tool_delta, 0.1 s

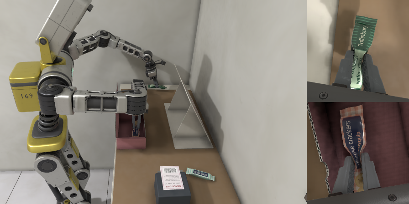R -46 752 980, -1 94 -34, -100 -4 -9, 13. L 65 740 1422, 34 94 0, 0 0 -100, 16. Base. Camera 808, 3 52 85, 100 -6 0

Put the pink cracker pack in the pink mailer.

R494499517500500500499 L500500500500500500499 B500500500
